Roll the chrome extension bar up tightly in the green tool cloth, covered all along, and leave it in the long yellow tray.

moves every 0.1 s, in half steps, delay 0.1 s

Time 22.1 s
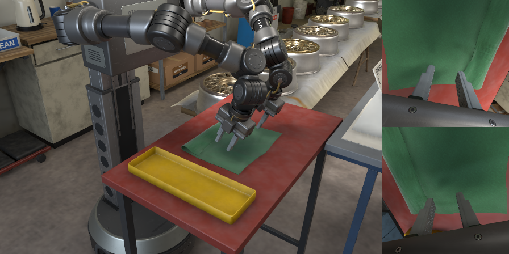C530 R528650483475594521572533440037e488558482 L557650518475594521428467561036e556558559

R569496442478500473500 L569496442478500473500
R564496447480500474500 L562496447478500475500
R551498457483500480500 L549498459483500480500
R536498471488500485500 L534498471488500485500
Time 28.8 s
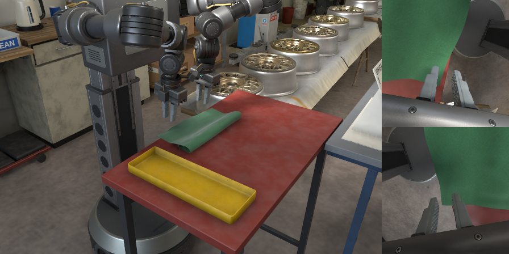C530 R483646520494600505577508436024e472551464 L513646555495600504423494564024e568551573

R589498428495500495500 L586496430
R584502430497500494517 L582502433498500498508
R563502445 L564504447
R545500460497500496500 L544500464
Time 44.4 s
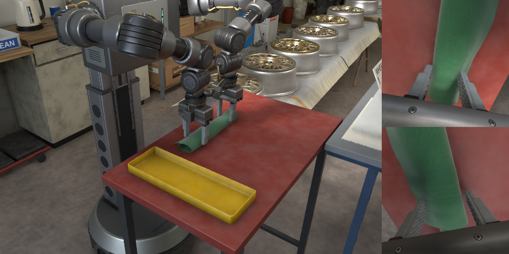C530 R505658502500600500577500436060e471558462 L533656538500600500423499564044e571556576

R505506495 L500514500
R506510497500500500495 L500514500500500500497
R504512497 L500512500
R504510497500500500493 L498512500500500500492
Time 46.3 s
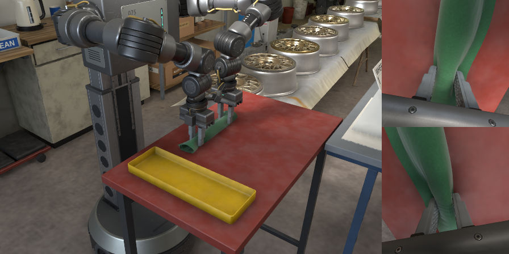C530 R506660502500600501577501437025e471561462 L533659538500600500423500563030e571559575

R501470496 L500478502e498476502
R503442496 L502450500500502500500e499452508
R503420496 L502422500
R505406493 L504406499
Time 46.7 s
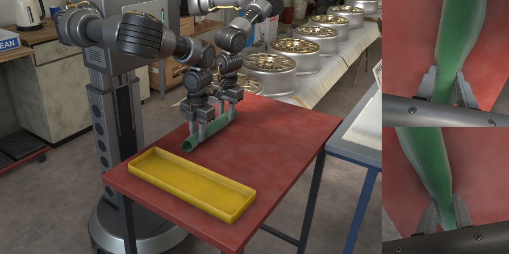C530 R506654501499600501577501437025e470557461 L534654538500600500423500563030e570555575

R507406493e482428504 L506406497
R509424491e487440508 L508424497
R509444491 L506446497
R505470493 L502470500
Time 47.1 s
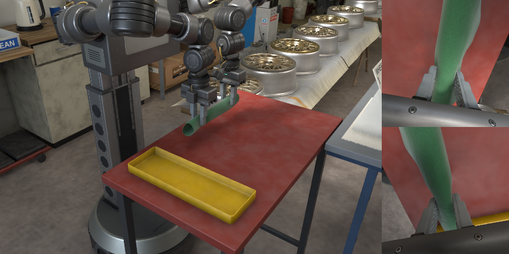C530 R507638500499600500578501437025e467545462 L535638537500600500423500564030e570543579

R501486496
hold
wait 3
B500500498
L498498502 B501500495
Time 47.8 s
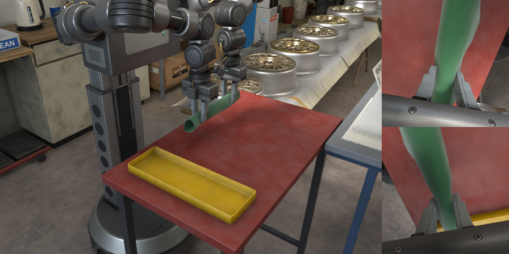C530 R508636500499600501578501437025e466542462 L535635536500600500423500563030e570540580

B501500492
B501500490
B502500488
B502500486
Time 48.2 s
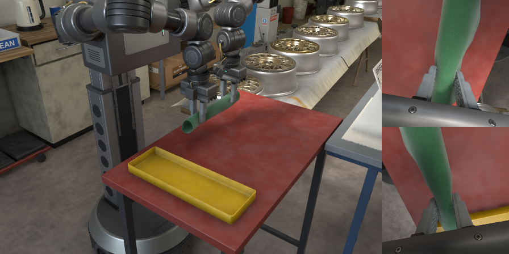C530 R506636498499600501576501435025e464542461 L534635534500600500424500565030e569540577

B502500485
B502500484
B503500483
B503500482
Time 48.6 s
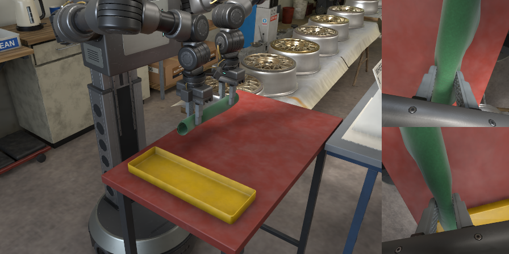C530 R503636495499600501574501432025e459542460 L532635530500600500427500568030e569540571

B503500482
B502500482
B502500483
B502500484
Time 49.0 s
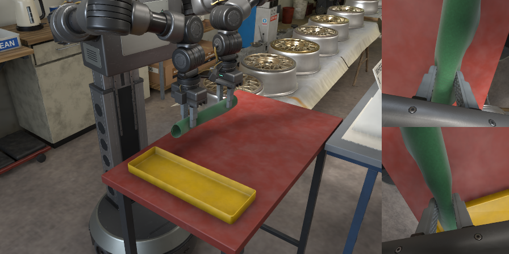C530 R499636491499600501570501429025e454542458 L530635524500600500430500572030e569540564

B502500485
B502500486
B502500488
B502500491
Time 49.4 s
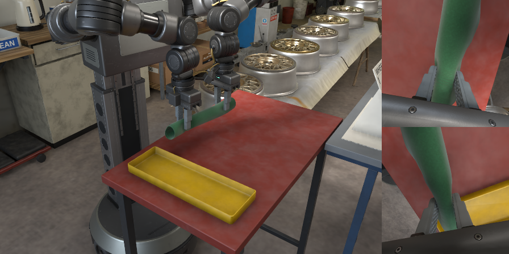C530 R495636488499600501567501426025e448542457 L528635520500600500433500575030e568541557

B501500493
B500500495
hold
hold
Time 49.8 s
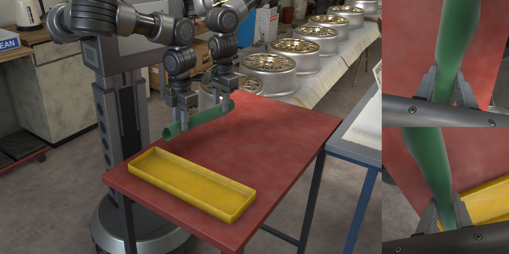C530 R493636486499600501565501424025e446542456 L526636517500600500435500576030e568541554

B501500498
B501500495
B501500492
B501500489
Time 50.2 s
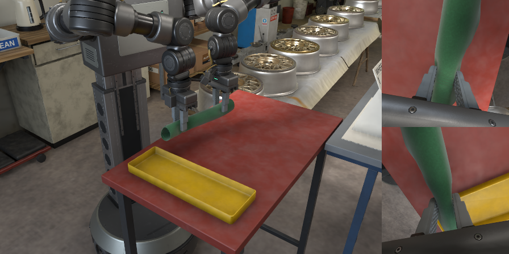C530 R492636486499600501565501424025e445542456 L526635517500600500435500576030e568541553

B502500487
B502500486
B502500485
B503500484
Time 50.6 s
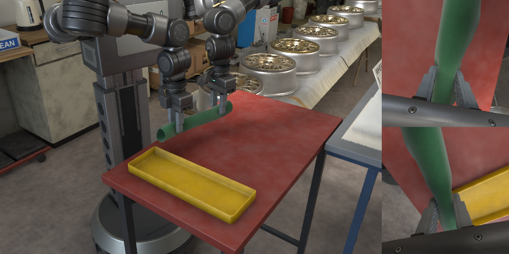C530 R489636484499600501562501422025e441542455 L524635513500600500438500579030e567541548

B503500482
B503500482
B502500482
B502500482
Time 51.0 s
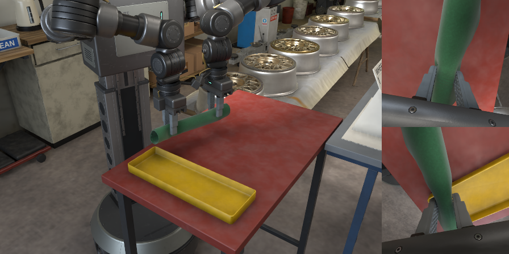C530 R484636480499600501558501419025e435542455 L521636508500600500442500581030e565541541

B502500483
B503500483
B503500485
B502500486
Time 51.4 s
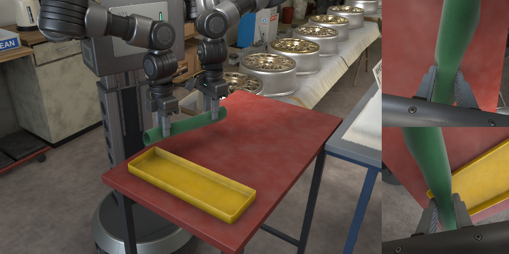C530 R480636478499600501554501416025e429542454 L517635504500600500446500584030e563541534

B501500488
B501500489
B501500492
B501500494
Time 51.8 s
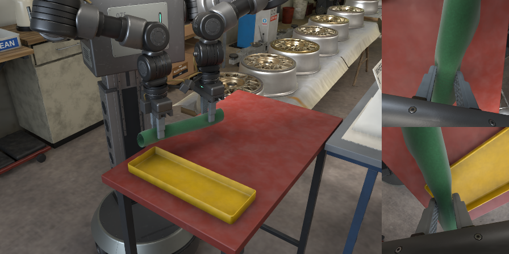C530 R476636475499600501551501414025e424542454 L514635500500600500449500586030e562541529

hold
B501500497
B501500492
B502500487
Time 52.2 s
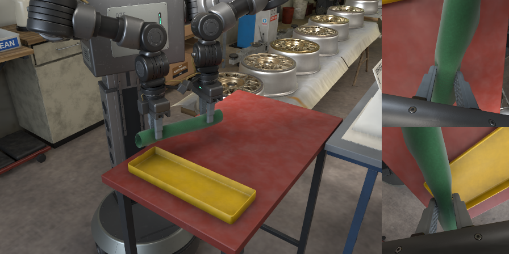C530 R475636475499600501550501413025e423542454 L513636499500600500450500587030e561541527

B502500489
hold
hold
hold
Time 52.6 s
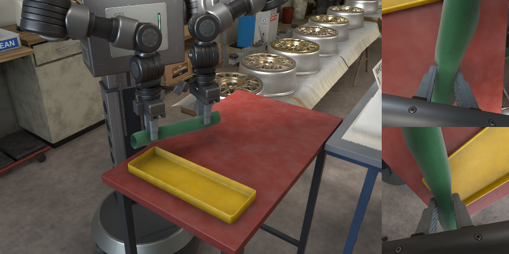C530 R472636473500600501548501412025e420542454 L511636496500600500453500588030e560541523

hold
hold
hold
hold
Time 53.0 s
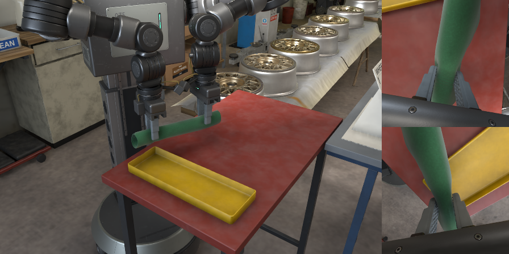C530 R472636474499600501548501412025e420542454 L512635497500600499452500588030e560541524

hold
hold
R497498496498506500500 L502502488498506500500
R492498489494514501500 L502504471494514501500
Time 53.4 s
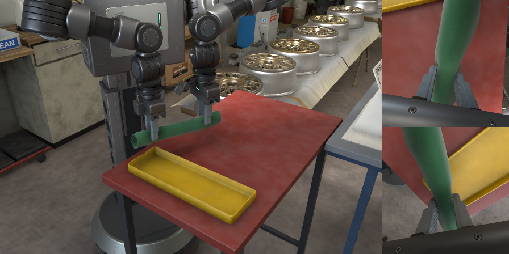C530 R472636473499600501548501412025e420542454 L512635497500600500452500588030e560541524

R489498481490524501500 L505506449490524501500
R487496476486532500500e503480508 L507506430486532500500
R488496471482538500500e508468513 L507508418484538500500
R488496471482540500500e512474513 L506506412482542500500
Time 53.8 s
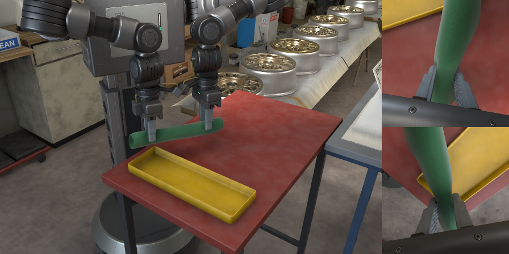C530 R470636471499600496537497407025e420541454 L513637488499600494464505593030e559542523

R490498471482542500500e515486510 L504504411482542502500
R490500471482542500500e517492510 L502504409482542502500
R494502471482542502500e529480518 L500506407482542502500
R494502473482542502500e533480522 L498504407482542500500
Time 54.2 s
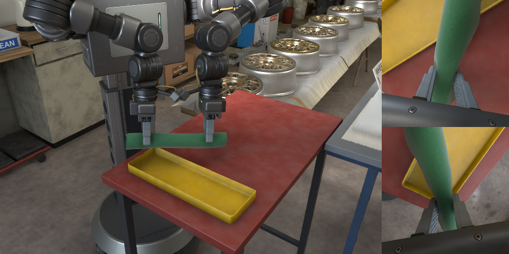C530 R468636465496599485512486402025e422537456 L514639471495599484488516598030e557545521

R498500472482540500500e533486520 L496500410482542500500
R499502474482542500500 L492502410482542500500
R500502472482542502500 L492500408482542500500
R502504471482542502500 L490500409482542500490
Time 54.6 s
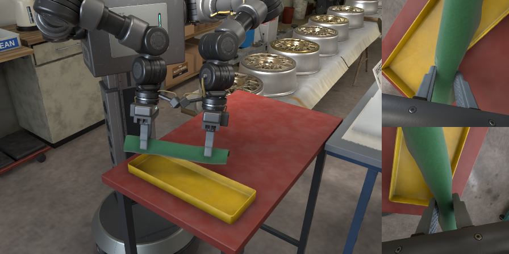C530 R468637460490597476486475404024e428535460 L513640454489596475514527595028e554548517

R504506471482540502500e546498524 L490500409482542500490
R507508475482536500500e546496526 L487504415482538502490
R506502483488524500500e533492522 L491500445486524502500
Re511500507 L495500478494510501500
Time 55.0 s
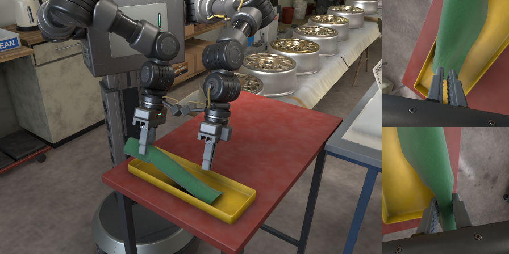C530 R469638454481593469463464414023e436536464 L511640436481593468538537585008e547553513

hold
R498496500498502500500
L500498500
hold
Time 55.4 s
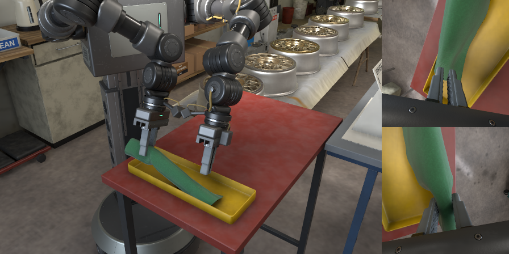C530 R469638453480593468459462417023e437536464 L510640434479592467542539582008e545554512

R500498502 L500500500500500500506
R505506507502502498500 L498500502502502498500
R512516517505506493500 L500500502504504497517
R519526524507510491500 L502500502505506493500
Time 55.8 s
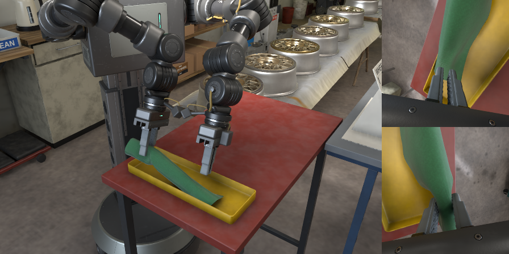C530 R469639454479593468458462417023e438536464 L510640434479592467542539582008e545554512

R522532527509510489490 L504500501507508491533
R524534527511508489500 L504500503511512489500
R520536526515508488500 L509502505513514488536
R517538522517508488500 L509506507514514486500
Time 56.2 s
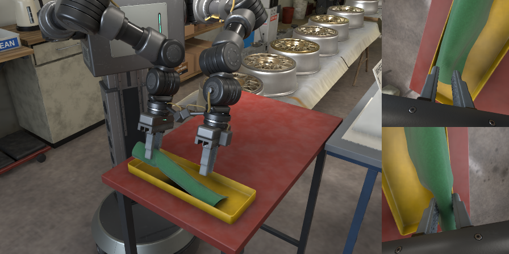C530 R473645458484595474451469419023e438542463 L511640434482595473548532581029e540553510

R513540519519508487500 L511510509516512486513
R510538515517506490500 L509512509517510488500
R508534511513506490500 L509512507515510490503e450522485
R505532507509504493500 L507508507511508492500e460520489
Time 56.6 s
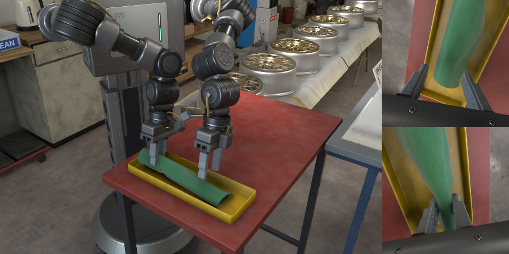C530 R476652462490598486444482419023e435549459 L513642435489598484557520580057e531553507

R505528505505504495500e497520494 L505506505507506493500
R503520504
hold
L502500502502500500500
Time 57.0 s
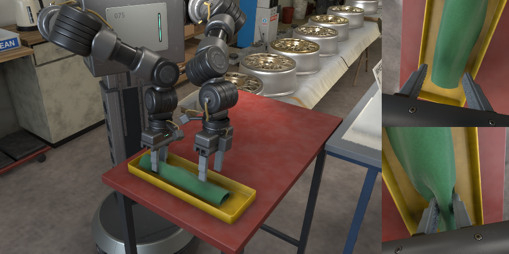C530 R477657463493599490441488420023e434553457 L513643436492599490561513578060e525556506

hold
hold
hold
L500500500
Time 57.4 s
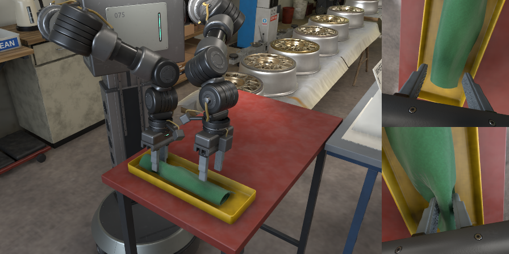C530 R477657463493599490441488420023e434553457 L514643436493599491561512578060e524556505

hold
L502500500
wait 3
L497516496
L493534493
L491552493
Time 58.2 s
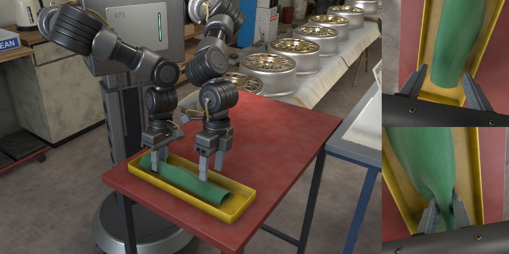C530 R477657463493599490441488420023e434553457 L514644436493599490561512578060e524557505

L495554493
L497552496
R500506500500500502510 L500544498498500500490
R500504500500502502506 L500530498
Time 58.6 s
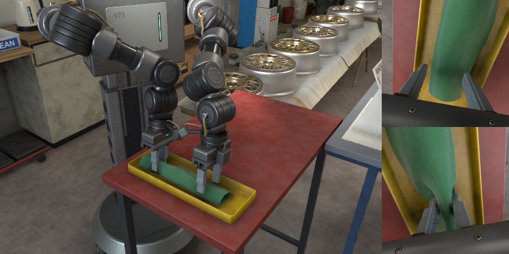C530 R477657463493599490441488420023e434553457 L513654435493599491561512578060e520566504

R500504500500504500510 L500518498500500500480
R500504500 L500510498
R498504500 L498506500500500500495
R498506500 L500506500
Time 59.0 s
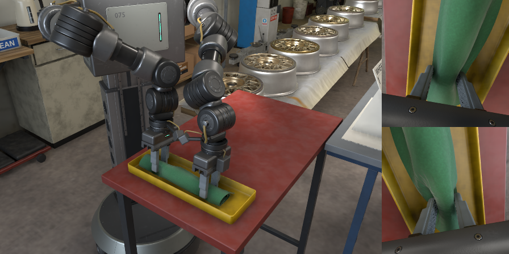C530 R477658463493599490440488421030e434553457 L513658435492599491561512578040e519569504

R500506500500500502492 L500504500500500500492
R500506500 L500506500
hold
R498504498
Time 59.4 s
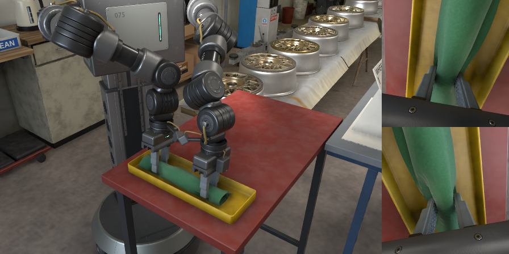C530 R477658463492599490440487421027e434554458 L512658435492599490561512578031e519570504

R498504498500500500490 L500504500500500500490
R500504498500500500490 L500504500500500500490
R500504500500500500490 L500504500500500500490
R500502500502500500490 L500504500500500500490
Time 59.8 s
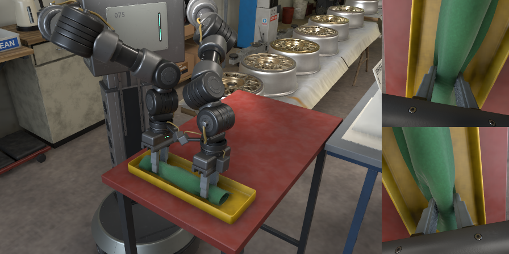C530 R477658463492599490439487421026e434554457 L512658435493599490561512578030e519569504

R500502500502500500490 L500504500500500500490
hold
hold
R501492494494500503500 L501492492497500504500
